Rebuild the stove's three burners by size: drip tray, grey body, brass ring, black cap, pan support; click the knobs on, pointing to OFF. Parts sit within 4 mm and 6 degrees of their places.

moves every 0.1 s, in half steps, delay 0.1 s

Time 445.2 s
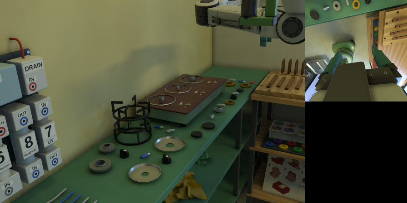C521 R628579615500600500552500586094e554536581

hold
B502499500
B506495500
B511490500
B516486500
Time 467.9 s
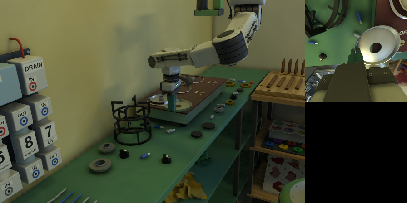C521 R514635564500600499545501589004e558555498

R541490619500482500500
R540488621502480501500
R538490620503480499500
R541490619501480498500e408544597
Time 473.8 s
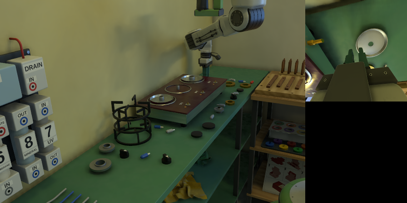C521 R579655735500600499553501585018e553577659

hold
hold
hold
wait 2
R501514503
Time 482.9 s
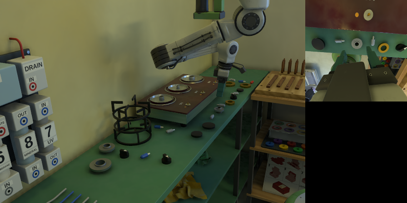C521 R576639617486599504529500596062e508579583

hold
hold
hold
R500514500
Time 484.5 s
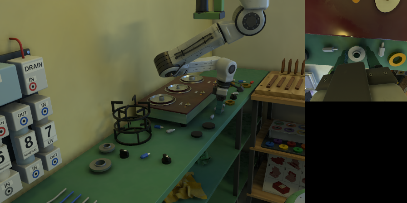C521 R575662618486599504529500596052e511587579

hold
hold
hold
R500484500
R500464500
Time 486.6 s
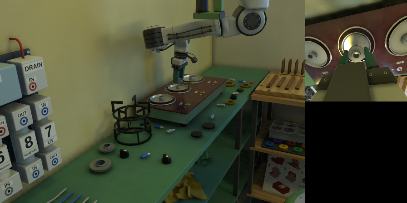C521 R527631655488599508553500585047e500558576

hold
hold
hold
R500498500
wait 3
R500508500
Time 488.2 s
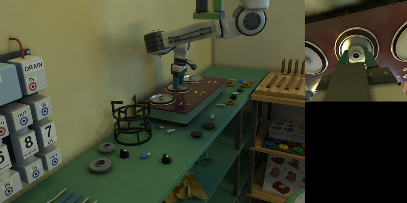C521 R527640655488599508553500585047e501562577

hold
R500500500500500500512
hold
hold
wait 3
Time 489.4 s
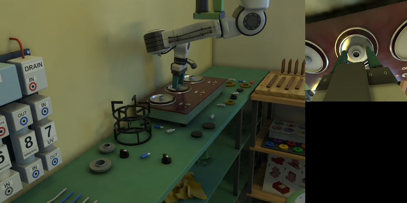C521 R527639655488599508553500585059e501562577

R470454458498504499520
R452458431498514499500e488458418
R439466413498524499500e493458391
R433472403499530497500e502468376
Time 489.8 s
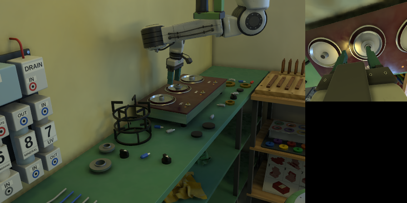C521 R519629644489599508559500581060e499555566

R434476404497536496500e513488377
R436478405496540498500e525516380
R435478407496542498500e534532389
R437480408496544498500e535514399
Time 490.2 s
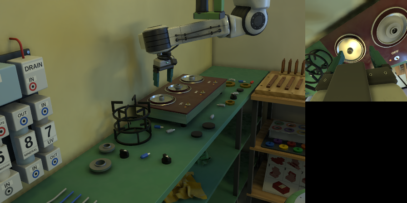C521 R505624623493599509578500562079e501553539

R437480408496544498500e537510413
R439480408495546497500e535506426
R438484410494548499500e533496436
R438486410496548500500e534510446
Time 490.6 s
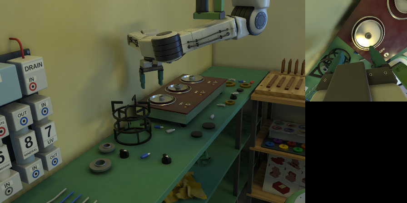C521 R491619603498600508595499533079e509556520

R438488410496548500500
R439494408496548500500
R437496408496548500500
R435498407495546502500e524510470
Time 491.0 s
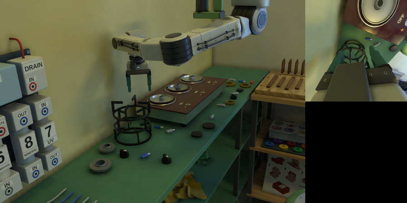C521 R477618583501600505600500498079e516556509

R435498407495544502500
R434500404496542500500
R433500403496540503500
R431504402496536503500
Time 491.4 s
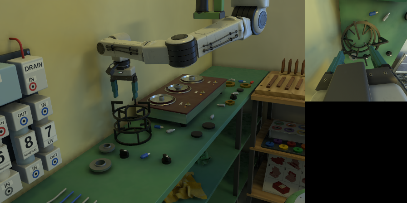C521 R463617563502600502594499466079e520556504

R433508403496530503500e503490495
R444522420499522502500e500500500
R456542437499514502500e496514507
R464574451e495534515
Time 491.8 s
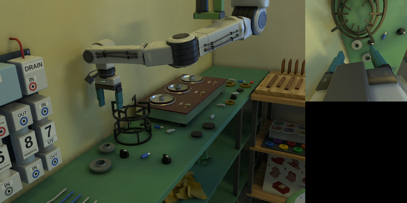C521 R450621544501600501586500448079e521556502

R469600460e493548523
R479612471e496554525
R488608485
R495580493
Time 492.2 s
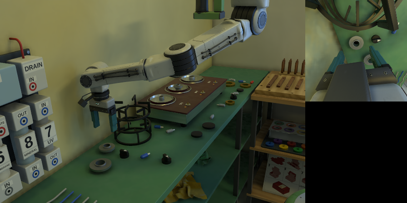C521 R444642536501600500585499447079e519565507

R500550500
R502522501
hold
hold
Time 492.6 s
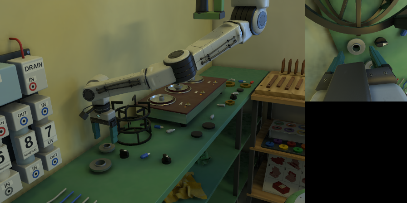C521 R444652535500600500585500447079e519571510

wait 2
R500508500
R500518500
R500532500
R500542500
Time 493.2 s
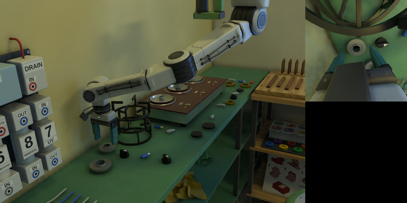C521 R444653535500600500585500447079e519572511

R500538500
R500524500499500502472
R500512500
R503506499500500500500
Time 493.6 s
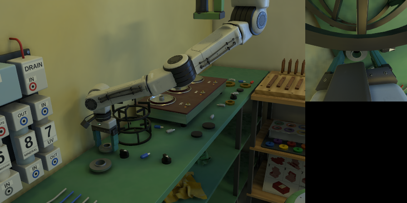C521 R443661535500600500585500447079e519576514

hold
R500500500
hold
hold
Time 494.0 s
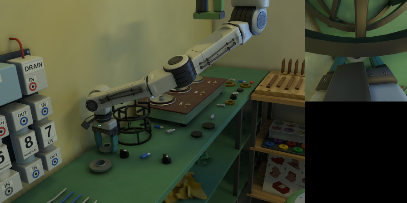C521 R444662535500600500585500447070e519577514

hold
hold
R500484500
R500462500
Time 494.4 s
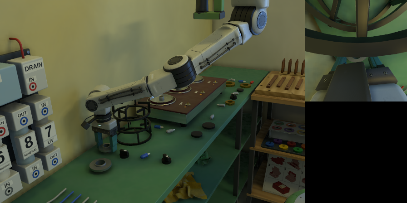C521 R444662535500600500585500447064e519577514

R500430500e499460475
R500402500e501442467
R504382502
R505372503
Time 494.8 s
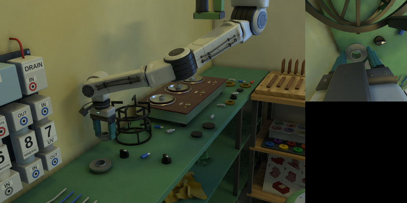C521 R444645535500600500585500447064e519569509

R511374510
R520384519501496498500
R540410540501486498500e513476479
R561436560500472500500
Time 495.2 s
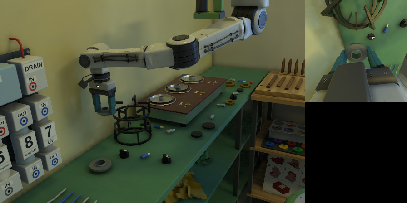C521 R447619538500600500586500449064e521557503

R570466574500462500500e515498483
R571484576501454498500e507490490
R570496578501448498500
R568500577501444498500
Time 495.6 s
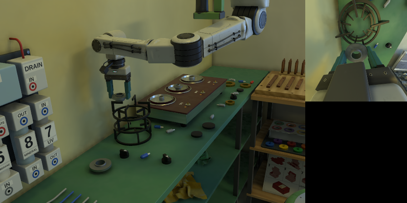C521 R462612554499600500597501477064e524555499

R564502577501442498500
R560500577501442498500e486514518
R558500576500442500500e481510524
R556500575500440500500e478514529
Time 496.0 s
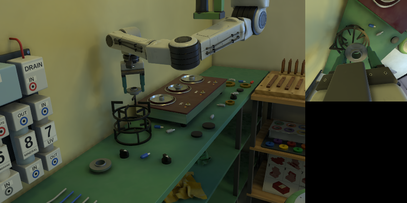C521 R475612570500600500598500519064e522558501

R556504580501440498500e475520537
R553508581501442498500e472526546
R552516583500446500500e471530553
R553526585500448500500e471532557
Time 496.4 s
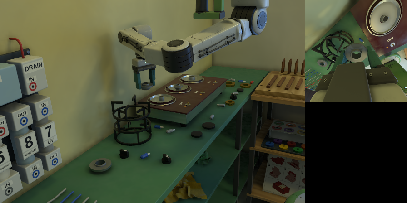C521 R487614587500600500581500559064e517562509

R551538589500452500500e472538564
R549546590500458500500e475544572
R546550586502470501500e480542571
R542550577502482501500e485538564
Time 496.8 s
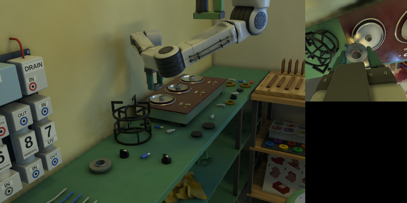C521 R498623606500600499557501582064e511570523

R528542555
R514530530501498498500
R504516511
hold
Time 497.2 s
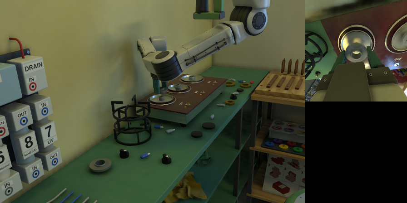C521 R503631616500600500553500585064e509576534

hold
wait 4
R503508499
R503518499
R501530498499498502500
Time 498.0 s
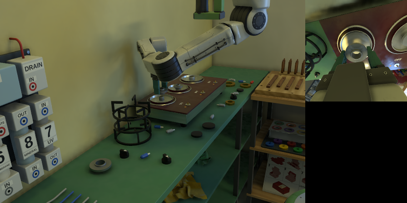C521 R503632616500600500553500585064e509577534

R500534500
R500528500500500500500
R500520500
R501510498
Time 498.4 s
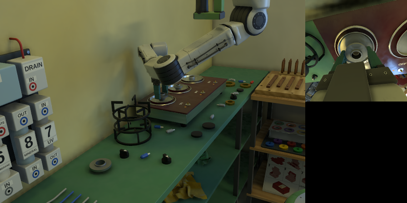C521 R504638616500600500552500585064e511581534

hold
hold
hold
R500500500500500500511
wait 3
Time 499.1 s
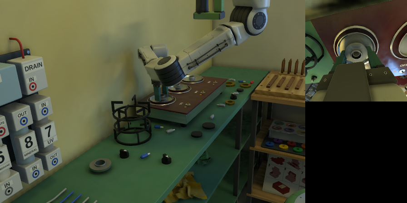C521 R504640616500600500552500585064e511582534

hold
R500498500
hold
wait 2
R500484500
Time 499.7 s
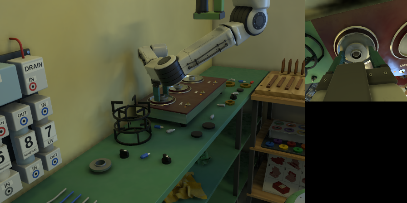C521 R504640616500600500552500585075e511582534

R499466497
R492442485e490466484
R482426464500500500519e494456468
R467422436e505452442
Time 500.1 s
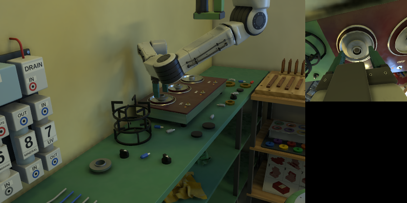C521 R503633615500600500552500585075e510578533

R454430414502500501500e519454422
R445446396501500503500e533464413
R443464391503500504500e544474413
R440478389503500504500e549478417
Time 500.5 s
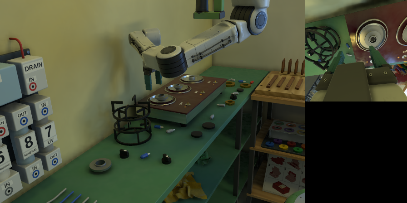C521 R494618598499600501552500585085e514569517

R439486386503500504500e551482425
R439494386502500505500e551484434
R439498386502500505500
R439500386502500505500
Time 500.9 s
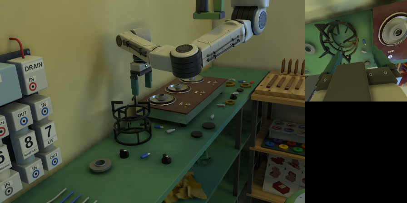C521 R480615573496600503553499585094e525565501

R439500386502500505500
R440502384502500505500e533492470
R439506386502500505500e529492474
R441518387502500505500e519500485
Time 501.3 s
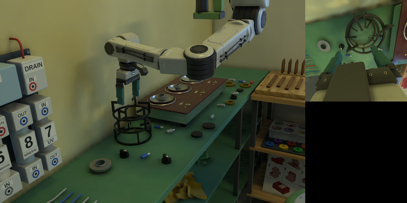C521 R467615548493600505553500585094e534564492

R441532391502500505500e513508493
R444552398e505520503
R449570407501500503500e496526512
R455586417501500503500e491532518
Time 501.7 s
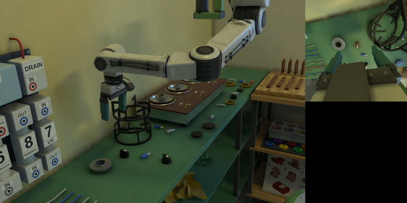C521 R454622524490599507553500585094e537565490

R461596426e485536526
R466596438e478538534
R470586449499500502500e475530537
R478562464
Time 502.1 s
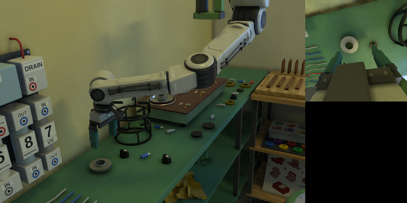C521 R445641508489599508553499585094e533572496

R488540480
R493518492
hold
hold
